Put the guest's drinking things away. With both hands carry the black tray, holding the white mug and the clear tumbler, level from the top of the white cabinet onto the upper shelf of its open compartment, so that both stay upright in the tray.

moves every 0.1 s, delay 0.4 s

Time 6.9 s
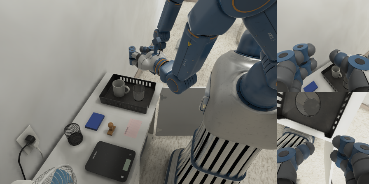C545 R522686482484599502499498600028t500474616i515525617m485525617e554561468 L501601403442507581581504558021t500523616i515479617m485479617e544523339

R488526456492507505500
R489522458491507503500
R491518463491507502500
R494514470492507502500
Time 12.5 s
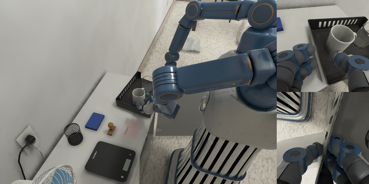C545 R550728493491597475402497521000t500490615i514513621m484507619e579602502 L509705432446552567567478571021t500523616i515479617m485479617e524607365

hold
hold
R500498499
hold
R500498499
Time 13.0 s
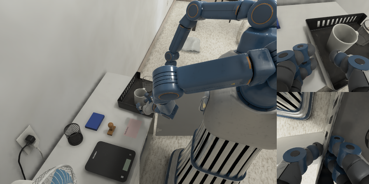C545 R550728494492597475402496519000t500490615i514513621m484507619e580602503 L508706432448553567568478570021t500523616i515479617m485479617e524607365

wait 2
Rt499519484i504475482
R500498500500500500500 L500503500
R500498500500501500500 L499510501
R501499499500504500500 L498519503500499500500
R501499499500506500500t499519485i504475482m501490494 L497527505
R500498500500507500500t499518484 L495531506500498500500
R500498500500507500500t499518485m501489493 L493531506
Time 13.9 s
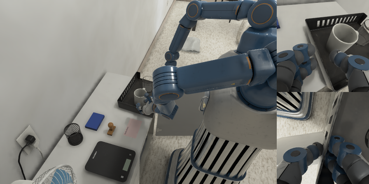C545 R550728494491597475402496521000t500490615i514512621m484507619e580602503 L508708432448553567568478570021t500523616i515479617m485479617e524609366

R500498500499506500500 L492528506t500495500i500505500m500505500
R500498500499504500500 L493523505
R500498500500503500500t499518485m500487492 L495518504t500494500i500505500m500505500
R501499500500503500500 L496513503t500494500i500506500m500506500
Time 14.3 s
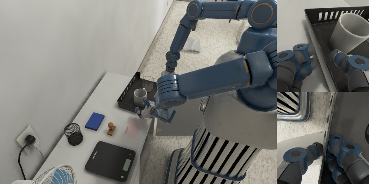C545 R550728494488597477405496531000t500491615i515511620m485509619e580602503 L506721435446553566566478572021t500523616i515479617m485479617e530621369

L497508502t500499500i500506501m500506501
Li500507503m500507503
Li500508501m500508501
Li500508499m500508499
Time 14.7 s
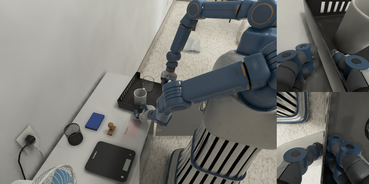C545 R550728494487597478407496537000t500491615i516511620m485510620e580602503 L503729437446553566566478572011t500517616i515483618m485483618e536629371

Lt500497498i500505497m500505497
Lt500490495i500509495m500509495
Lt500483489i500514490m500513491
R500495501 L500500499501500502500t500480485i500518487m500516488
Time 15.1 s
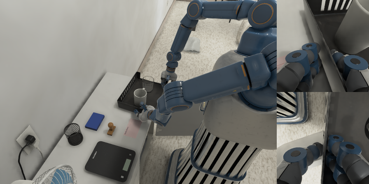C545 R550728494487597478407496537000t500491615i516511620m485510620e580602503 L503729437447554566566477572006t500517616i515489621m485489621e536629372

R500489501499501500500 L500494499501500503500
R502484498 L504488495502499504500t500482486
R506483492 L509483488502499505500
R511485484 L515484478502499505500t500483487i502519486
